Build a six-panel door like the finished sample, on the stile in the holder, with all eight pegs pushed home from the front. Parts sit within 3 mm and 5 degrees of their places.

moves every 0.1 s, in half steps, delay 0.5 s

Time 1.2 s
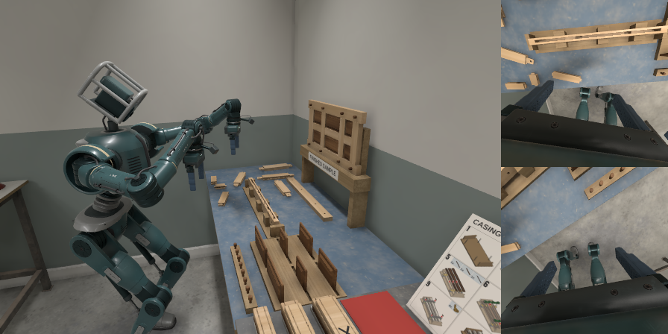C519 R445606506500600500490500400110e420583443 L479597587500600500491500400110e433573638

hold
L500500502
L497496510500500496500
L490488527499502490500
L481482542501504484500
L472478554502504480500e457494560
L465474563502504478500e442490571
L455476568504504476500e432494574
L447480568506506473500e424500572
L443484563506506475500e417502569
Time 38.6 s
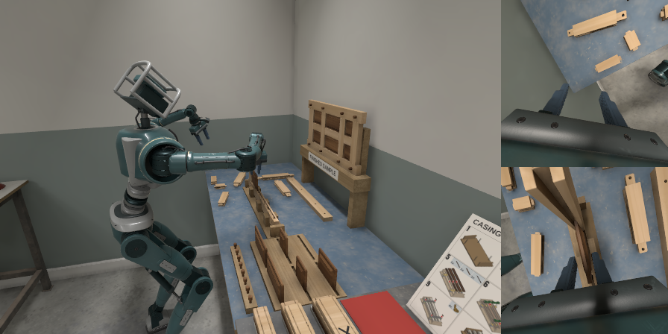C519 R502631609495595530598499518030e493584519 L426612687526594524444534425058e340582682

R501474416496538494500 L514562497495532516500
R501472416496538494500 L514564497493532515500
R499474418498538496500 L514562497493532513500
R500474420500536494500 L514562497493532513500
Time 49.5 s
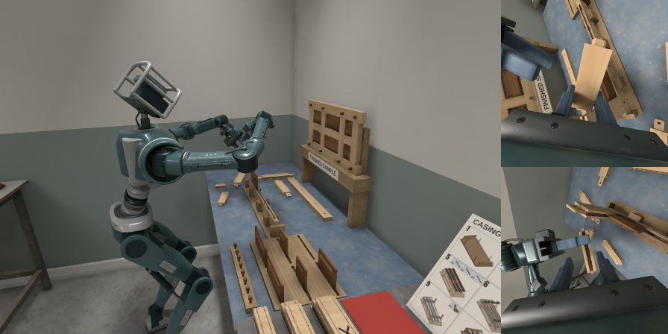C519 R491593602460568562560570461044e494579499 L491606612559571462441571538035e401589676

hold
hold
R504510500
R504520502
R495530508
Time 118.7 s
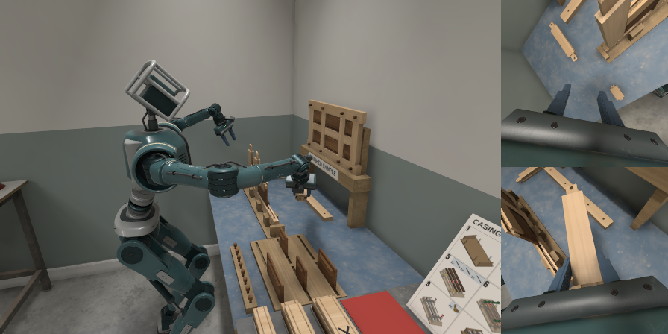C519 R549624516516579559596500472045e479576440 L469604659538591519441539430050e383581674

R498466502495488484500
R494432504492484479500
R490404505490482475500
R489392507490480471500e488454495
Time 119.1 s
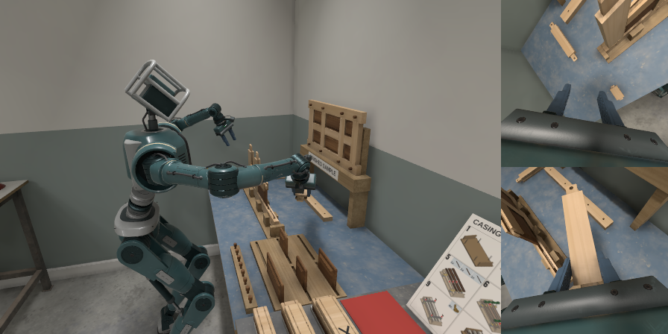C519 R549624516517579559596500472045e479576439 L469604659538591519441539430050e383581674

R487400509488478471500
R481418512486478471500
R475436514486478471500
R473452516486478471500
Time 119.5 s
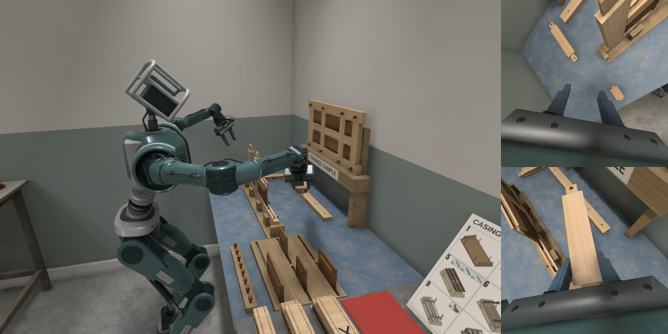C519 R548611516522580556597485483045e477571438 L469604659538591519441539430050e383581674

R471462516486478473500
R469472519484478473500
R467478519484478473500
R465482519482478473500
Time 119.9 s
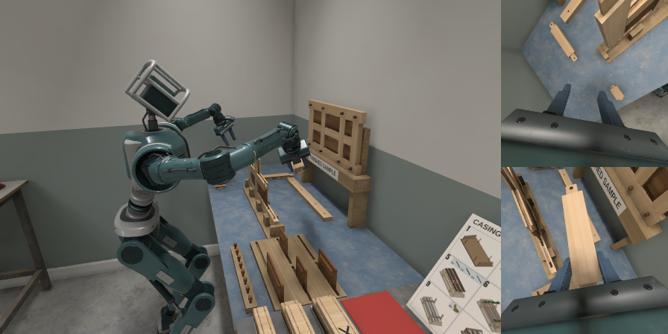C519 R544594519530580552593464501045e475564437 L469604659538591519441539430050e383581674

R465486519482480475500
R466488521482480475500
R464492521480478476500e494480502
R462494521480478474500
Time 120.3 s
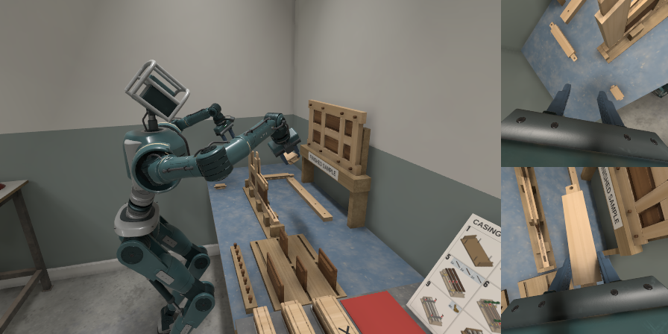C519 R538587522538579549582447521045e473561437 L469604659538591519441539430050e383581674

R462496523480480476500
R464498523478480478500
R464498523476478478500
R464498521476480478500
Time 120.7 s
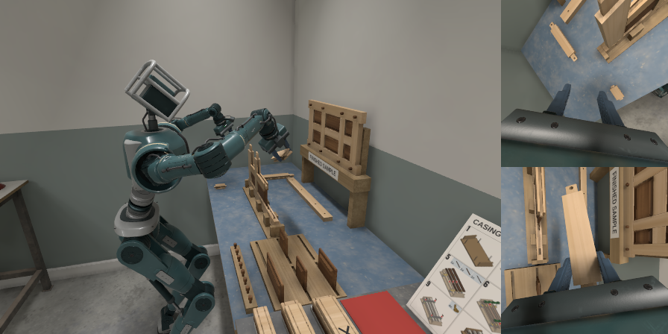C519 R530585527546577544567438541045e472558437 L469604659538591519441539430050e383581674

R461500519476480478500
R463500519476480478500
R464500521476480478500
R466500521474480478500
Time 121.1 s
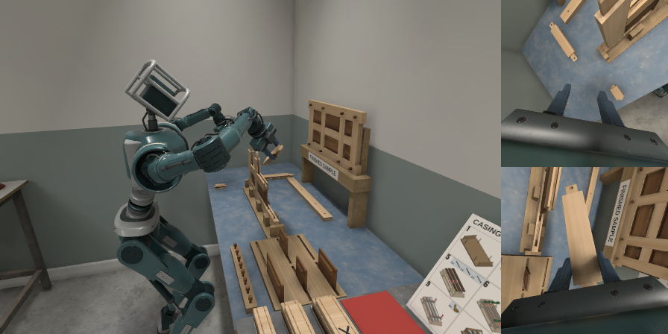C519 R522584531553576539547436560045e472554438 L469604659538591519441539430050e383581674

R465500519472480480500e502468528
R467502519472482480500e500466530
R467502519472482480500
R469504517472482482500
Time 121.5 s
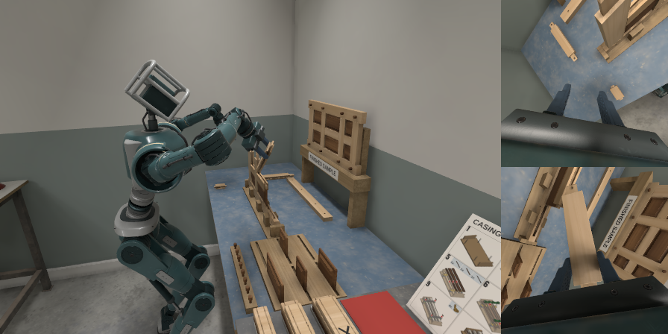C519 R515584535560573534527442577045e473550442 L469604659538591519441539430050e383581674

R473504514472482482500
R477508512470482482500
R481510512470482482500
R487512509470484482500
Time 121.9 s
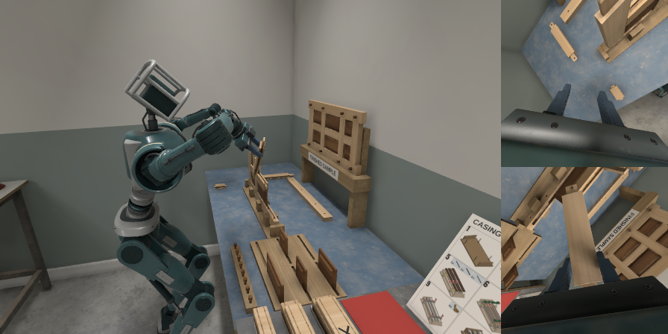C519 R508585539566570528508456590045e473544449 L469604659538591519441539430050e383581674

R493514509470486482500
R499514510475488486500
R507512511479490492500
R513512513488494495500
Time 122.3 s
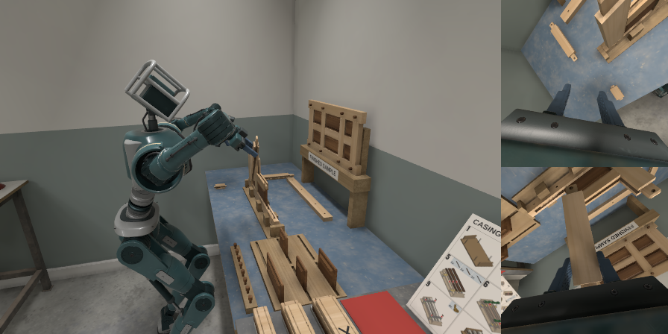C519 R502586542572565522489479597045e474539456 L469604659538591519441539430050e383581674

R515510515494496496500e504496522
R511508511
R504502506
R502502502
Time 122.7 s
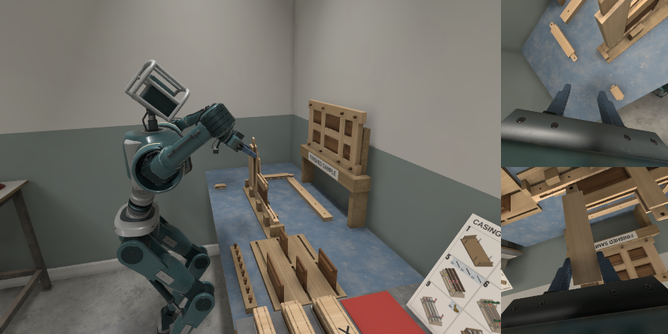C519 R502589544576562517480497598045e475536463 L469604659538591519441539430050e383581674

hold
R500500500
hold
hold
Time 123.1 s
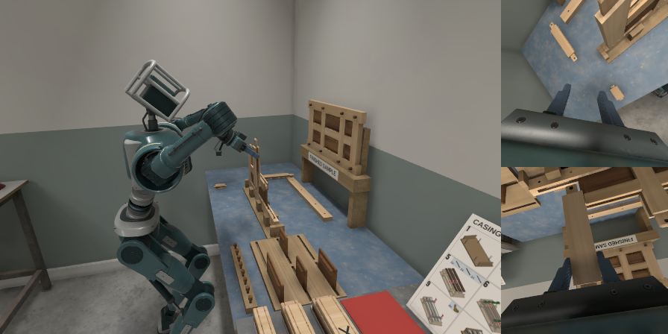C519 R504591546577562517479500598045e476536466 L469604659538591519441539430050e383581674

R522500504498500500500
R545502510
R557506513
R551504512500500500500
R531506508
R510508503
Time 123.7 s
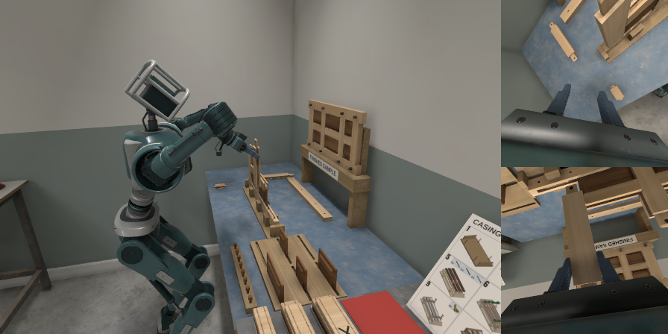C519 R505591547577562517479500598045e476536466 L469604659538591519441539430050e383581674

R500512500
R500516500
R500518500
R500516500
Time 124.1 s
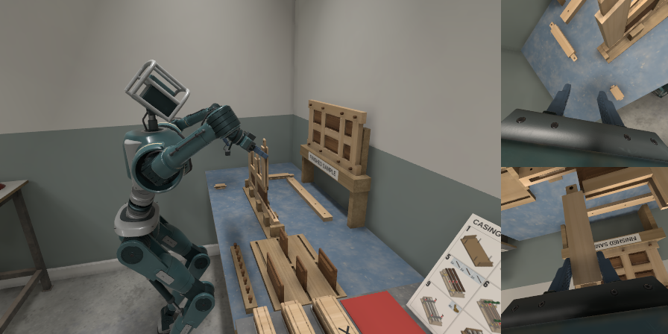C519 R516592549577562516479501598045e479539467 L469604659538591519441539430050e383581674

R498510500
hold
hold
hold
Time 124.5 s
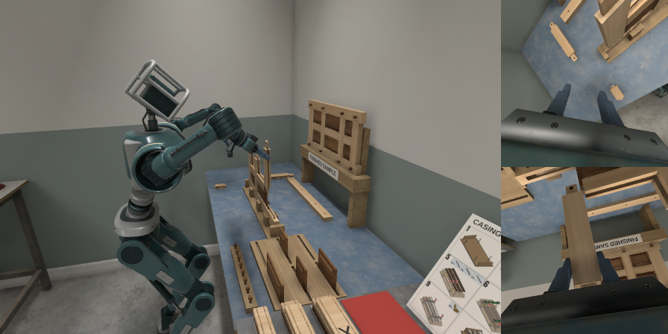C519 R516595549577562516479501598045e480541468 L469604659538591519441539430050e383581674

R500506500
R502516502
R500548504498500500500
R500574506e522526526
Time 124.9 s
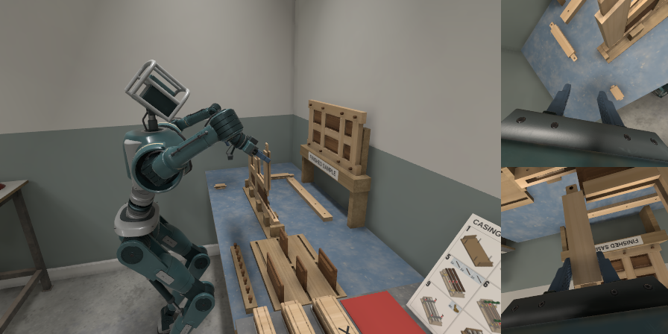C519 R516597549577562516479501598045e480541468 L469604659538591519441539430050e383581674

R498564504e518522523
R498534502
R498518500
R500518500
R500520500
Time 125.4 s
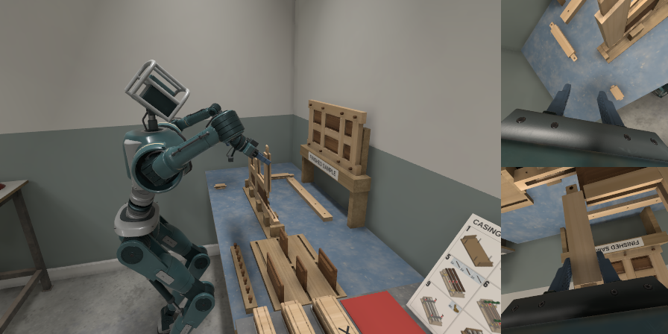C519 R516603550577562516479501598045e483545471 L469604659538591519441539430050e383581674

R500522500
R500528500
R500534500
R500528500
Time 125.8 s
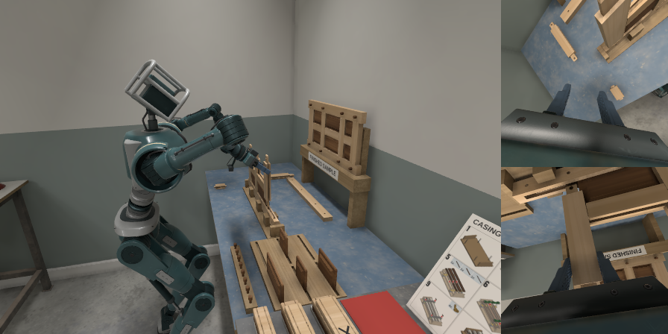C519 R516611550577562516479501598045e485547473 L469604659538591519441539430050e383581674

R500518500
hold
R500504500
hold
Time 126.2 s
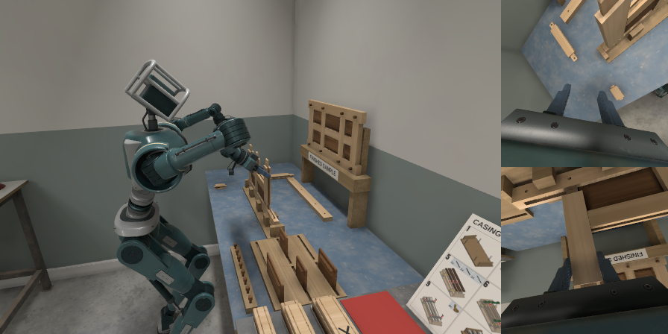C519 R516618550577562516479501598045e487551475 L469604659538591519441539430050e383581674

hold
R500502500500500500514
hold
R500500500
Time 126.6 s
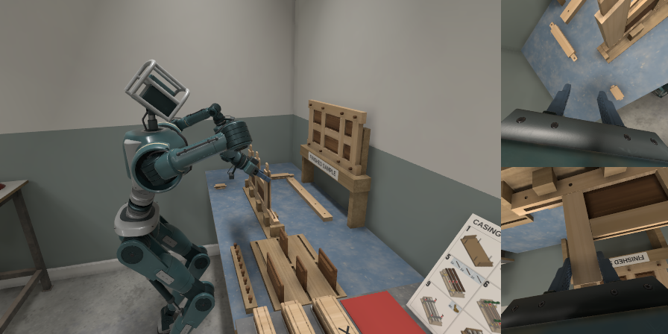C519 R516620550577562516479501598045e487552476 L469604659538591519441539430050e383581674

hold
hold
hold
hold
R479482494
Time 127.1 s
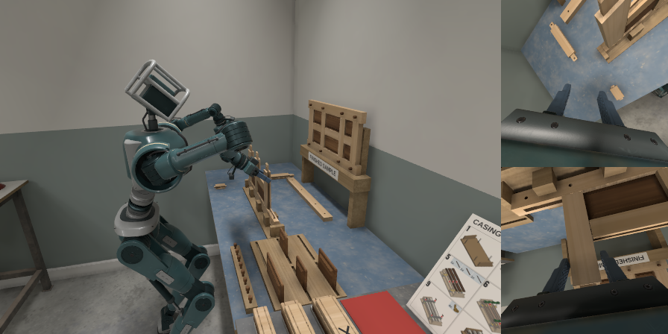C519 R516620550577562516479501598059e488552476 L469604659538591519441539430050e383581674

R459468489502502502500
R448462480509506507500
R455470470515510513500
R477486460520512518500
R496504456522516522479
R508514455524518524500e484522425
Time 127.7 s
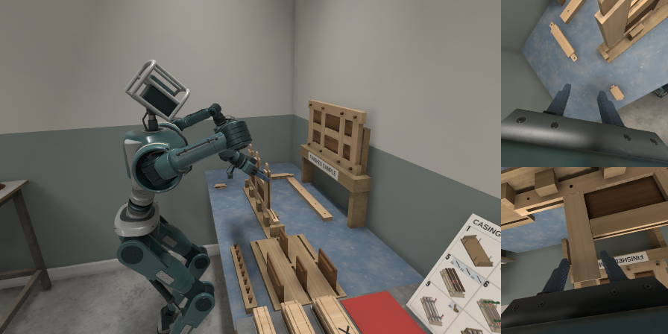C519 R512616549577562516479501598059e486550474 L469604659538591519441539430050e383581674

R512518455524518524500
R512518455522518524500
R514520455522520524500
R514518455520520524500
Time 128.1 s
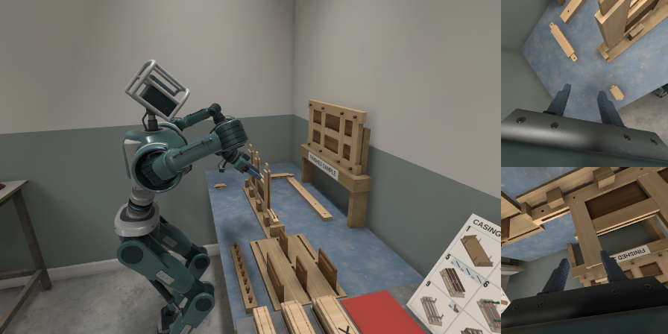C519 R506613541570569518489486598056e484550462 L469604659538591519441539430050e383581674

R514518455520522524500
R515518457518522525500
R515518457518522527500
R513518457516522527500
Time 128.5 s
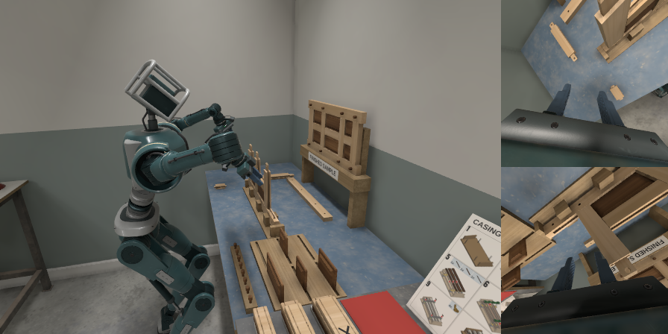C519 R509617532560577521506469595038e479556447 L469604659538591519441539430050e383581674

R513518457516522525500
R513518457514524525500
R513516457514524525500
R513516457512524527500
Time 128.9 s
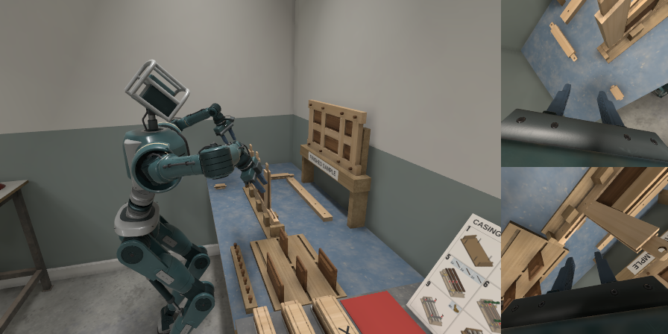C519 R512621523549584524528459587038e473562436 L469604659538591519441539430050e383581674

R512516455512524527500
R512516455510524525500e483506485
R512518455508526525500
R515516457508526527500
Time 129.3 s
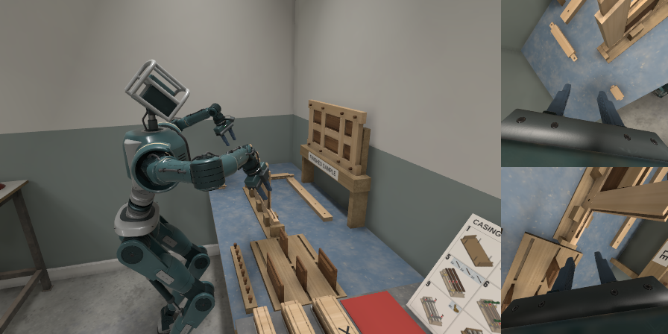C519 R514624514537589526549457576038e468567429 L469604659538591519441539430050e383581674

R512518455508526527500
R512516455506526528500
R512516455504526528500
R514516455504526526500
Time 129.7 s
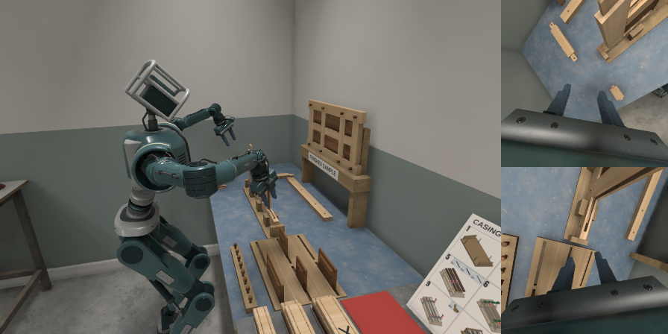C519 R517628504524593528570463562038e464569425 L469604659538591519441539430050e383581674

R514518455502526526500
R512522455502526528500
R511524459500524526500
R508532471500520520500
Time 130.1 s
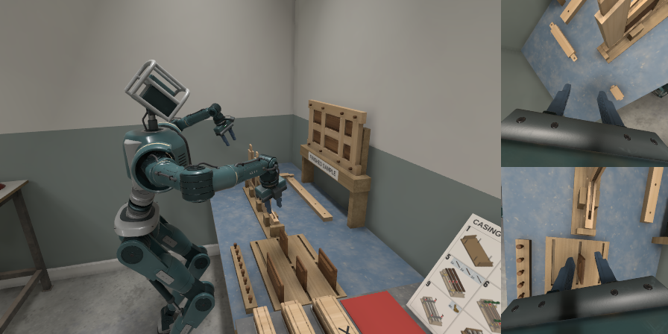C519 R520631495510595529586477545038e463572424 L469604659538591519441539430050e383581674

R505538486499514514500
R502534494e509500507
R500520498
R500508500
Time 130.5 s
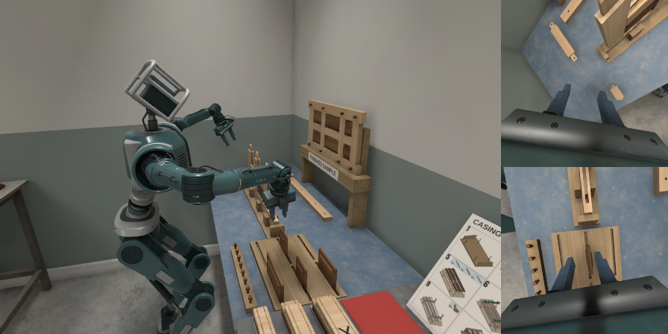C519 R523636485497595530596494528038e464573424 L469604659538591519441539430050e383581674

hold
hold
hold
hold
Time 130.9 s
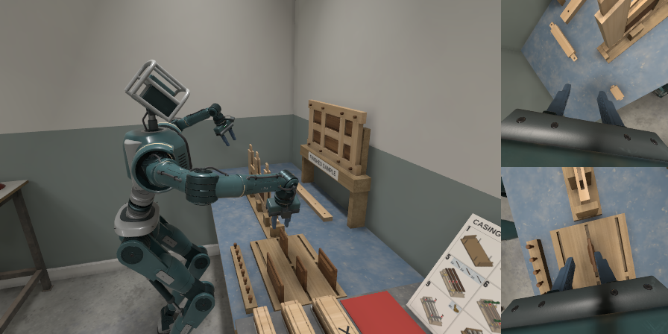C519 R523642483493595530598500521038e466574426 L469604659538591519441539430050e383581674

R512506503
R525516506
R521538506500500502500
R508554503
R500564500
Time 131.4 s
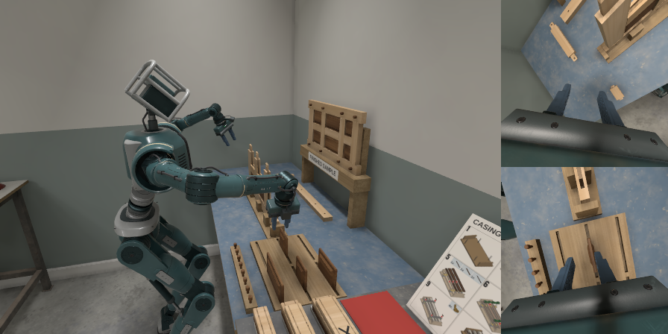C519 R523643483493595530598500522038e466574426 L469604659538591519441539430050e383581674

R500562500500500498489
R500546498
R500524500
R500510500500500500500
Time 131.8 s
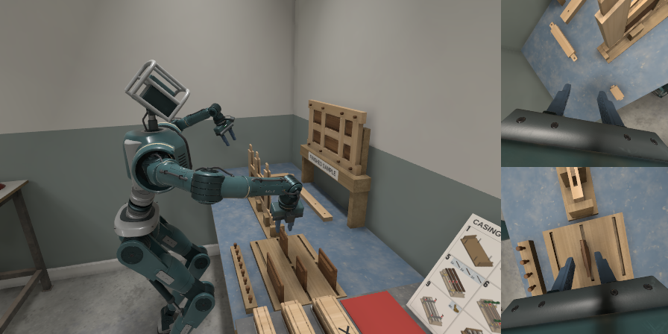C519 R527650484492595530598501522038e470576429 L469604659538591519441539430050e383581674

hold
R500500500
hold
R500498500500500500472
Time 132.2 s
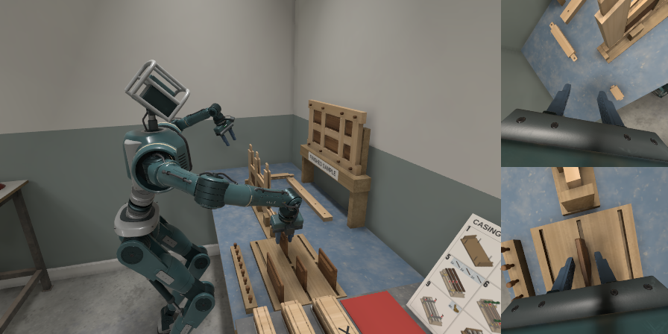C519 R526659484493595530598500522038e471580430 L469604659538591519441539430050e383581674

R500500500
hold
R500498500
R500486500
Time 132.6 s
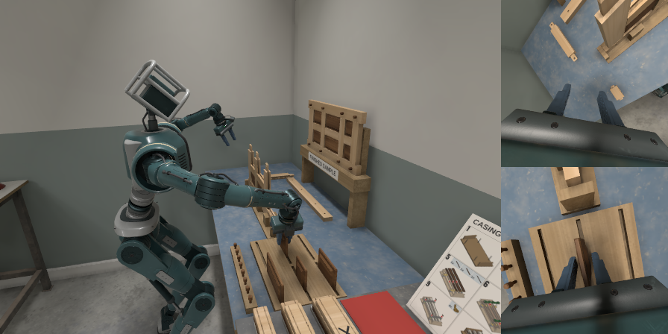C519 R526660484493595530598501522027e471580430 L469604659538591519441539430050e383581674

R500468500e496486496
R500450500e494480495
R500440500e489474493
R500452500e494486495
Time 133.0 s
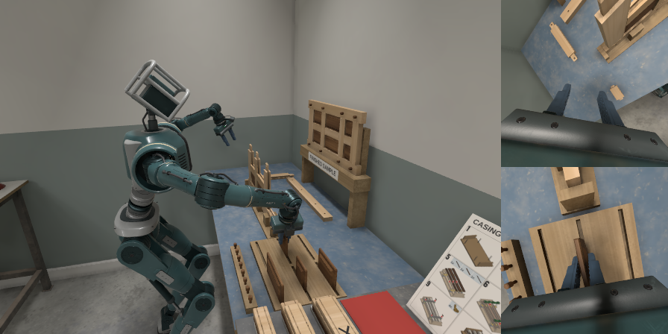C519 R526660484493595530598501522015e471580430 L469604659538591519441539430050e383581674

R500470500e498492498
R500488500
R500496500
hold
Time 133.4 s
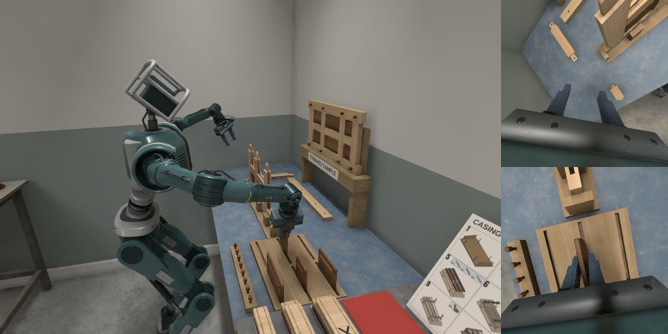C519 R527650484493595530598500522015e470576429 L469604659538591519441539430050e383581674

hold
R500488506
R499476516
R498458530
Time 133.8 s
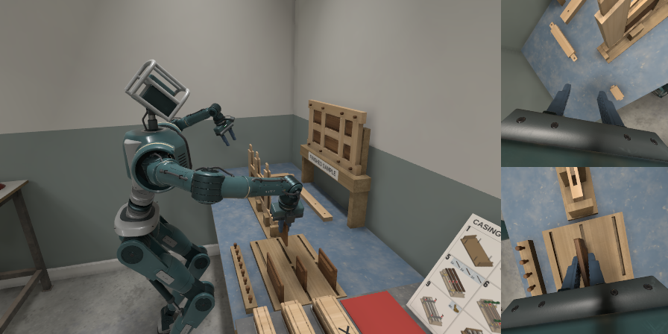C519 R526646484493595530598501522015e469575429 L469604659538591519441539430050e383581674

R495446543
R496430554
R495420563e516468523
R495416567e518462529
R496414569e519460533
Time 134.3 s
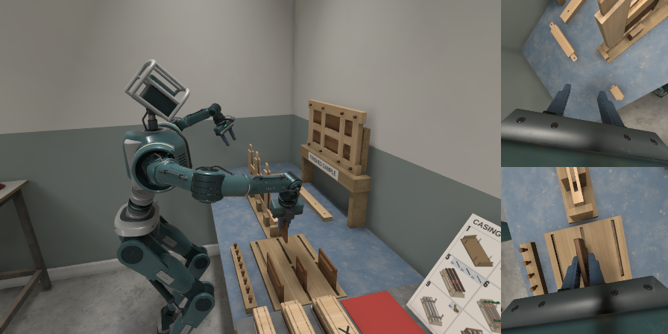C519 R526642487493595530598501522015e469574429 L469604659538591519441539430050e383581674

R496414569e519460537
R496414569502500500500e519460541
R496414569e518460543
R496416569e516456547
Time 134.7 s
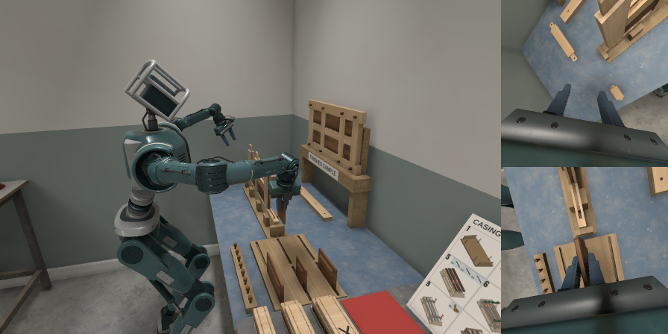C519 R525626500493595530598500522015e473567434 L469604659538591519441539430050e383581674

R496416569
R493420567
R493436561
R494458553
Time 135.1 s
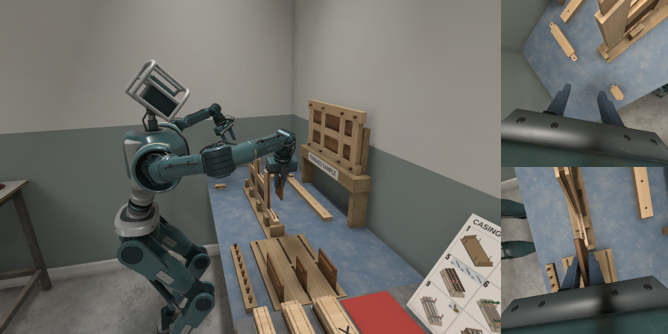C519 R524606516493595531598500521015e477559442 L469604659538591519441539430050e383581674

R495480541
R496498526
R497504514
R499502508
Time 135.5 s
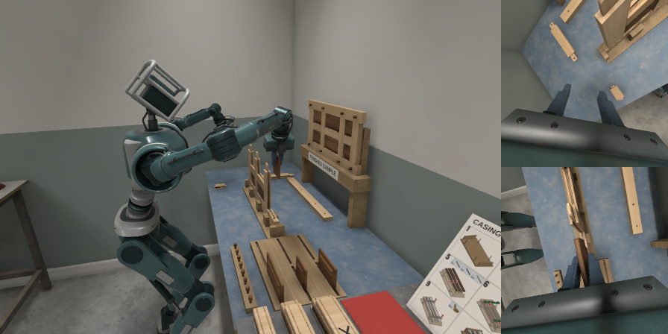C519 R523592528493595530598500521015e480551453 L469604659538591519441539430050e383581674

R498500504
hold
hold
hold
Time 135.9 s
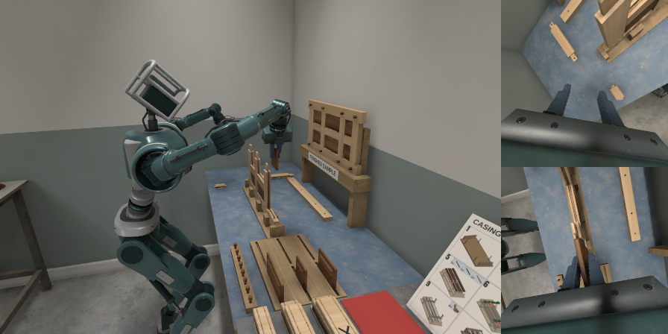C519 R522590534493595531598500521015e482550458 L469604659538591519441539430050e383581674

hold
R484522505e497500492
R473542510e497506486
R477538508e499508488
R492520503e500506494
